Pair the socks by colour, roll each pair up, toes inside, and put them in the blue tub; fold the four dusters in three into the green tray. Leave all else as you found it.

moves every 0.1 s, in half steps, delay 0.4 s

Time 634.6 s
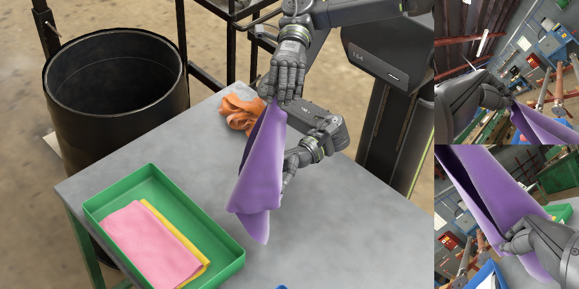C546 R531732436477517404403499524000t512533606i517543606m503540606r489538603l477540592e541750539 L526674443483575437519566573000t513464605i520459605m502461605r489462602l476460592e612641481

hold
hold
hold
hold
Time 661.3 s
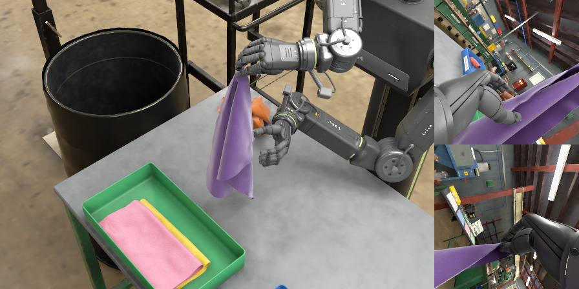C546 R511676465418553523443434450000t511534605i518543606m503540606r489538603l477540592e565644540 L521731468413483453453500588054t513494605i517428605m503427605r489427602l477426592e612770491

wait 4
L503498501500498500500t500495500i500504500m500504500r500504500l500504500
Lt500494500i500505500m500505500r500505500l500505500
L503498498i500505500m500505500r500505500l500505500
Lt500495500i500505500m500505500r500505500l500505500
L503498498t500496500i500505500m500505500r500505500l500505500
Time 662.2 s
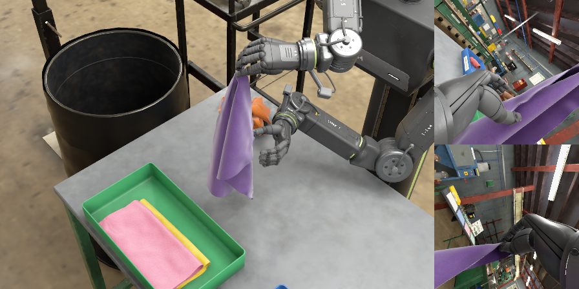C546 R511676465418553523443434450000t511534605i518543606m503540606r489538603l477540592e565644540 L521731468413483453453500588054t513494605i517428605m503427605r489427602l477426592e612770491

Lt500496500i500505500m500505500r500505500l500505500
L504498500t500496500i500505500m500505500r500505500l500505500
Lt500496500i500505500m500505500r500505500l500505500
L504498500t500496500i500505500m500505500r500505500l500505500
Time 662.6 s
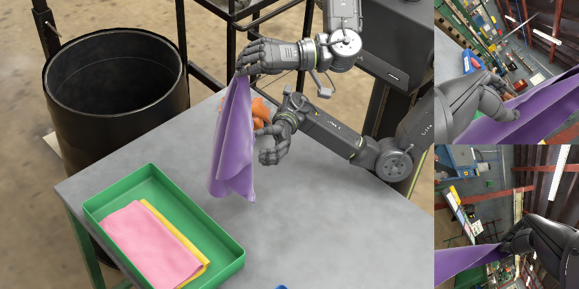C546 R511676465418553523443434450000t511534605i518543606m503540606r489538603l477540592e565644540 L521731467414483453452500588042t513488605i517434605m503433605r489433602l477432592e612770491

Lt500496500i500505500m500505500r500505500l500505500
L502498499t499496500i500505500m500505500r500505500l500505500
Lt499495500i500505500m500506500r500505500l500505500
Lt500495500i500505500m500506500r500505500l500505500
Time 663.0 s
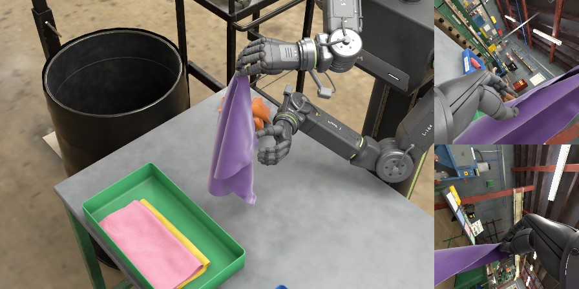C546 R511676465418553523443434450000t511534605i518543606m503540606r489538603l477540592e565644540 L521731467414483453452500588031t513483605i517440605m503439605r489439602l477439592e612770491

Lt500495500i501506500m500506500r500505500l500505500
Lt500495500i501506500m500506500r500505500l500505500
Lt500495500i500506500m500506500r500505500l500505500
Lt500495500i500506500m500506500r500505500l500505500
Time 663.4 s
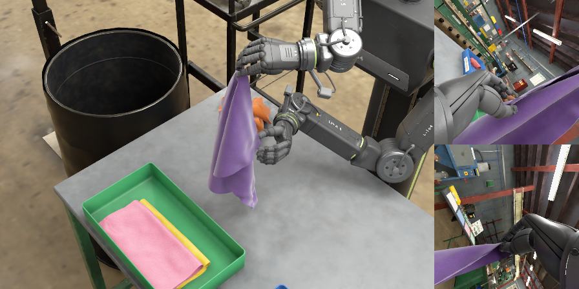C546 R511676465418553523443434450000t511534605i518543606m503540606r489538603l477540592e565644540 L521731466414483453452500588020t512479605i517446605m503446606r489445602l477445592e613770491

Lt500495500i500506499m500506500r500505500l500505500
Lt500494499i500507498m500506499r500505500l500506500
Lt500494499m500505499r500505500l501506500
Lt500493499r500505500
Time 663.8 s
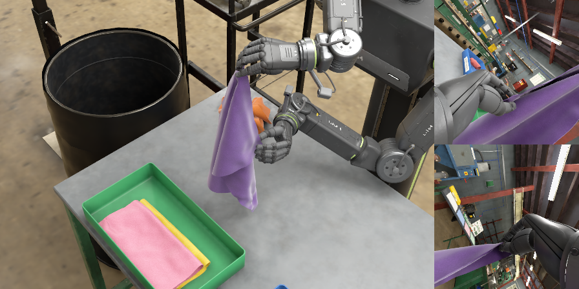C546 R511676465418553523443434450000t511534605i518543606m503540606r489538603l477540592e565644540 L521731466414483453452500588007t513473605i518453606m503454606r489452602l477451592e613770491

Lt500492498i499503499
Lt501486495i498507497m501504498r501503500
Lt501480492i498511496m501506497
hold
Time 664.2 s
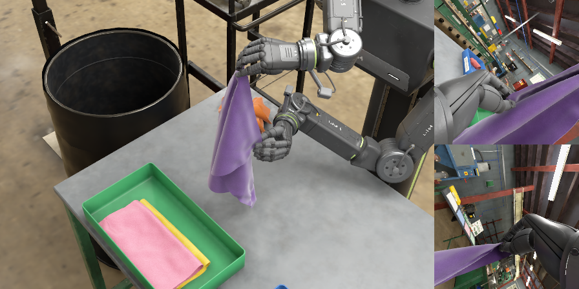C546 R511676465418553523443434450000t511534605i518543606m503540606r489538603l477540592e565644540 L521731466414483453452500588000t513470605i518458605m503459606r489458602l476458592e613770491

hold
hold
hold
hold
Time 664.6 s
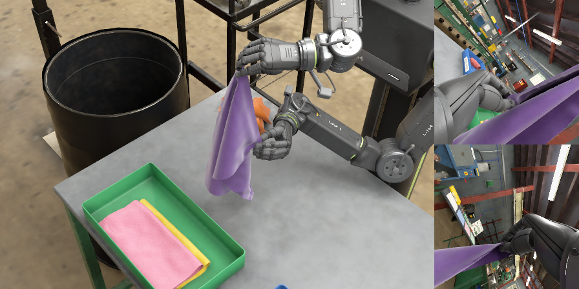C546 R511676465418553523443435450000t511534605i518543606m503540606r489538603l477540592e565644540 L521731466414483453452500588000t513468605i517457606m503460606r490462602l477460592e613770491

hold
hold
hold
hold
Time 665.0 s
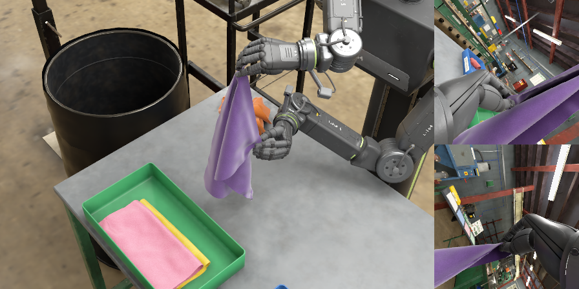C546 R511676465418553523443435450000t511534605i518543606m503540606r489538603l477540592e565644540 L521731466414483453452500588000t512468605i517458606m503460606r490462602l477460592e613770491

hold
hold
hold
hold
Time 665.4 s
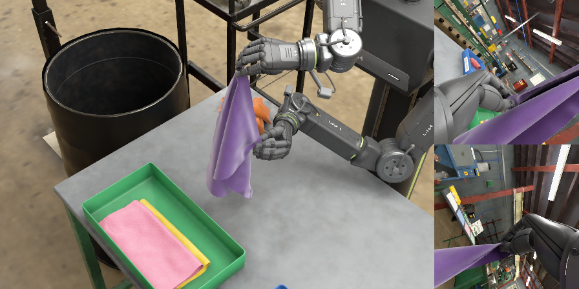C546 R511676465418553523443435450000t511534605i518543606m503540606r489538603l477540592e565644540 L521731466414483453452500588000t512468605i517458606m503460606r490462602l477460592e613770491

hold
hold
hold
hold
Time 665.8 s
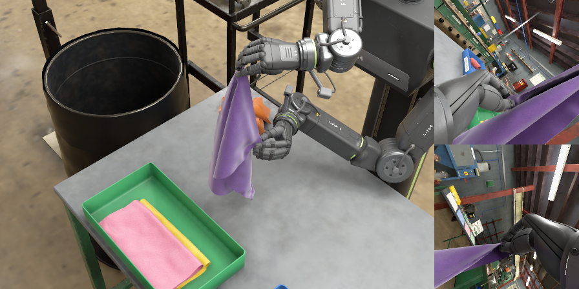C546 R511676465418553523443434450000t511534605i518543606m503540606r489538603l477540592e565644540 L521731466414483453452500588000t512468605i517458606m503460606r490462602l477460592e613770491

hold
hold
hold
hold
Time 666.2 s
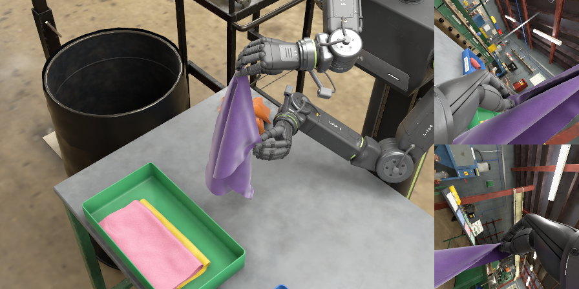C546 R511676465418553523443435450000t511534605i518543606m503540606r489538603l477540592e565644540 L521731466414483453452500588000t512468605i517458606m503460606r490462602l477460592e613770491

hold
hold
hold
hold
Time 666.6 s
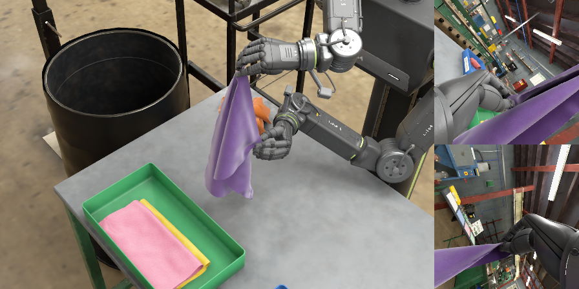C546 R511676465418553523443435450000t511534605i518543606m503540606r489538603l477540592e565644540 L521731466414483453452500588000t512468605i517458606m503460606r490462602l477460592e613770491

R499500503499496498500 L507496492494504494500e510500478
R498502504495492496500e479496512 L514494480489506488500e524504473
R495504503494488494500 L518490471483508482500e535510476
R493506504493486492500e463494523 L521490468482510480500e539514484
R491506505493484492500e459494525 L521488465479510480500
R491506505492482493500e454496528 L523486464478512478500m501506497
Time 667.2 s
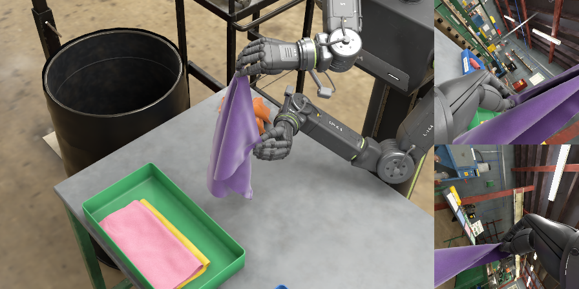C546 R511676465418553522444435450000t511534605i518543606m503540606r489538603l477540592e565644540 L522730466413484454453502588000t512468605i517458606m503460606r490462602l477460592e613770490

R491506505492482493500e449498531 L521484460477512476500
R490508503491480492500e441504534 L520482459476512474500
R489508504491480492500e436508537 L520480459475512473500
R487508505490478490500 L522478458475512473500
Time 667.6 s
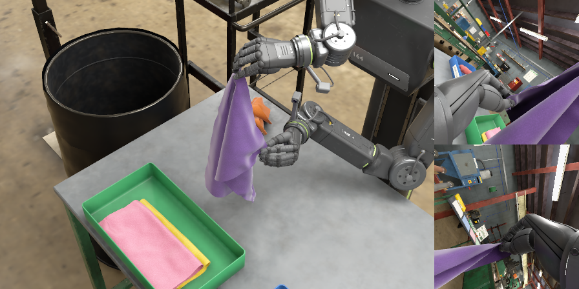C546 R509677465419558513445435447000t511534605i518543606m503540606r489538603l477540592e560642544 L525729460409490461459517590000t512468605i517458606m503460606r490462602l477460592e619772486

R488508507490478490500 L520476459473514472500
R488508507490478490500 L520472459472516470500
R488510507490478490500e448512539 L517468458472516470500
R487510505490476490500e438520540 L517466458472516467500
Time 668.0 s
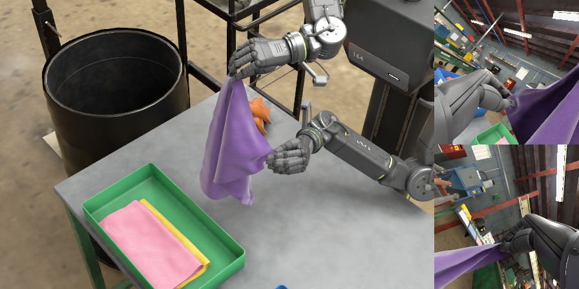C546 R507679465422562499449434444000t511534605i518543606m503540606r489538603l477540592e548643552 L529726452405501469472537588000t513468605i517458606m504460606r490462602l477460592e629770472

R484510504490476490500e439524542 L515462457471514468500
R484510504489476488500e448520541 L516458459470516467500
R485508506489476488500 L514456460470516467500
R487508505489476488500 L513454463471516468500
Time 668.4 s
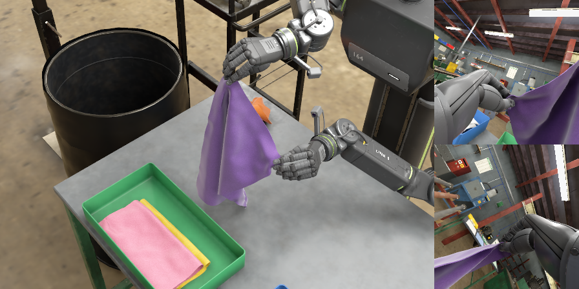C546 R505681465426566486452434442000t511534605i518544606m503540606r489538603l477540592e542643557 L531722446404512476486553583000t513468605i517458606m504460606r490462602l477460592e635765463

R485510506490476490500 L508452466471516468500
R485510506490476490500 L505452468472516467500
R483510507490476490500 L500452472472516467500
R485510506490476490500 L500452475472516467500
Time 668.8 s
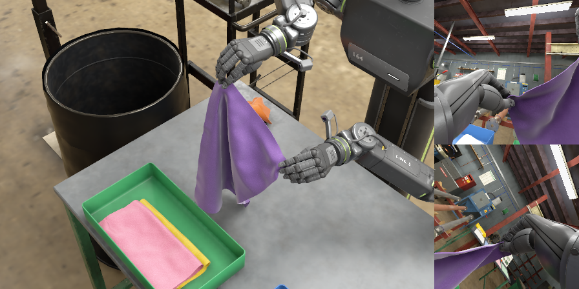C546 R503683465434569472456433440000t511534605i518543606m503540606r489538603l477540592e533646564 L533716438406527481505568573000t513467605i517458606m504460606r490462602l477460592e642754449

R485510506490476490500 L499452478473514469500
R487510505490478490500 L499450478473514469500
R487508505490478490500 L497452479474514471500e506408474
R486508503491480492500 L496452481475514473500
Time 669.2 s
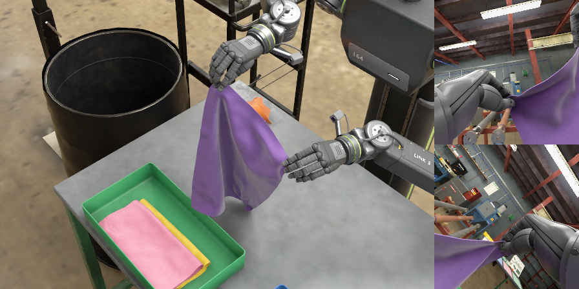C546 R500685465443571459461432438000t511534605i518543606m503540606r489538603l477540592e526650571 L534709433411542484526576559000t512467605i517458606m504460606r490462602l477460592e647739439

R486508503491480492500e474530524 L496452484476512474500
R489508504491482492500e477528520 L494454485477512476500
R490508503491482492500 L495456487480512477500
R491506505492484493500 L494458490481512479500
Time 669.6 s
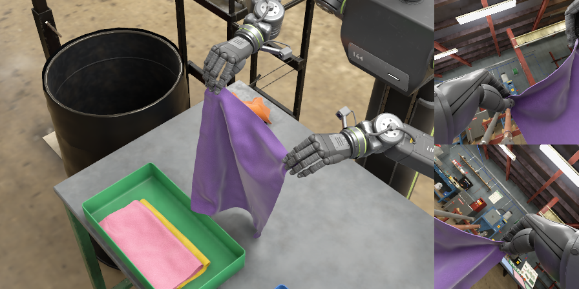C546 R498686465453571448465431437000t511534605i518543606m503540606r489538603l477540592e520656577 L533701428418555484544578544000t512467605i517458606m504460606r490462602l477460592e649723433

R490506503492484493500 L493460492482510480500
R491504505494486494500 L493464495483508482500
R493504504 L496474498489506488500
hold
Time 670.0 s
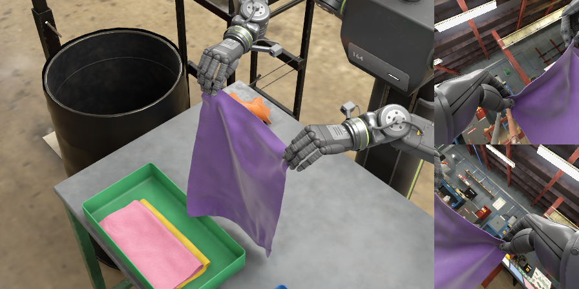C546 R496688465464570439469429437000t511534605i518543606m503540606r489538603l477540592e515662581 L532694425426565481559575529000t512467605i517458606m504460606r490462602l477460592e649708430

hold
hold
hold
hold
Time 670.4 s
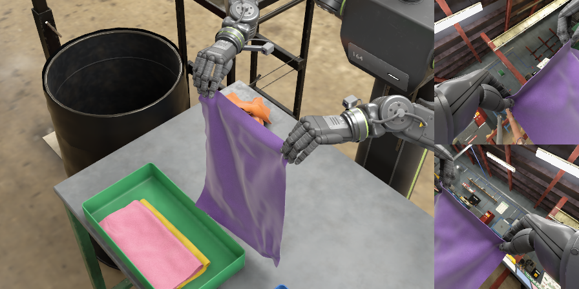C546 R495689465470570435471428437000t511534605i518543606m503540607r489538603l477540592e513665583 L531689424431569479566572521000t512467605i517458606m504460606r490462602l477460592e647702430

hold
hold
hold
hold
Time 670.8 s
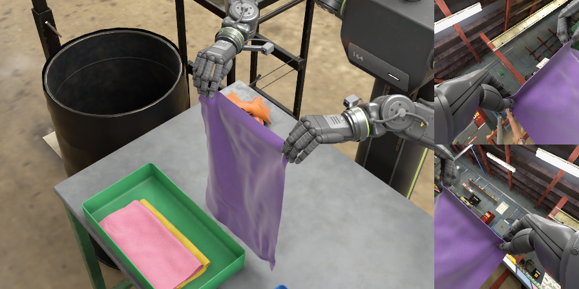C546 R495689465470570435471428437000t511534605i518543606m503540607r489538603l477540592e513665583 L531689424431569479566572520000t512467605i517458606m504460606r490462602l477460592e647702430

hold
hold
hold
hold
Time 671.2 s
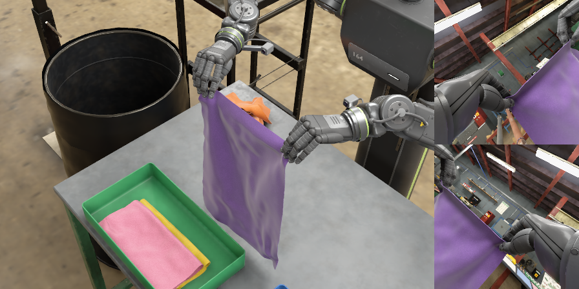C546 R495689465470570435471428437000t511534605i518543606m503540607r489538603l477540592e513665583 L531689424431569479566572520000t512467605i517458606m504460606r490462602l477460592e647702430

hold
hold
hold
hold
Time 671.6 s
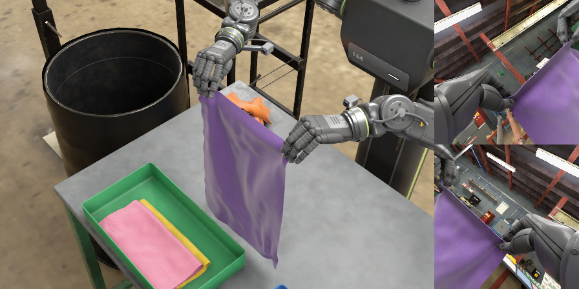C546 R495689465470570435471428437000t511534605i518543606m503540607r489538603l477540592e513665583 L531689424431569479566572520000t512467605i517458606m504460606r490462602l477460592e647702430

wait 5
R497520499502498499500 L497520499500498496500
R496540498503498498500 L495540498501498493500
R502552503507498496500 L499554503503498489500
R514552513510500494500e499504498 L511554515504500486500
R536548530515500494500 L534548531505500484500
R554544547517500493500 L553544548505500484500
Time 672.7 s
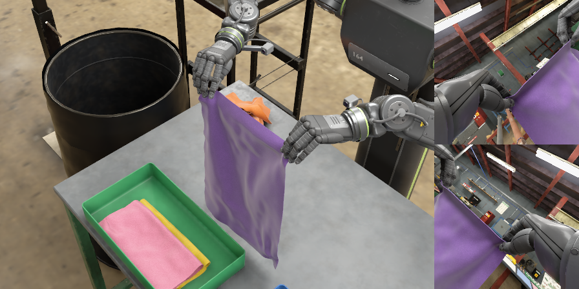C546 R495690465470570435471429436000t511534605i518543606m503540607r489538603l477540592e513665583 L531690424431570479567572520000t512467605i517458606m504460606r490462602l477460592e647702430

R565544558518500492500 L565544558505500481500e544496500
R566546559522500490500 L566546559508502477500
R565550558525498488500e507488524 L564548560508502473500
R568552558527498487500e507490521 L564552560509502472500
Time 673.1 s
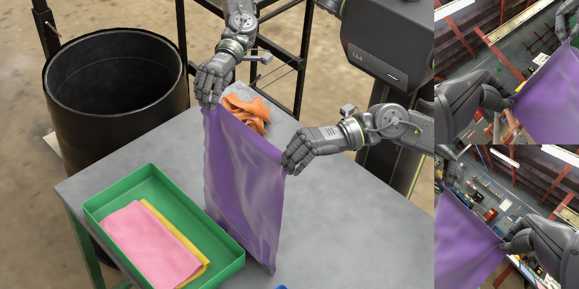C546 R496699466472574439469433432000t511534605i518543606m503540607r489538603l477540592e512667583 L532699425437575480572566522000t512467605i517458606m504460606r490462602l477460592e649704430

R569552560529498486500e501500522 L567552561510502469500
R570554562530498488500 L568554563510504469500
R570558559533498486500 L568558563510504465500
R567564557535498485500e503494498 L565564562512504464500
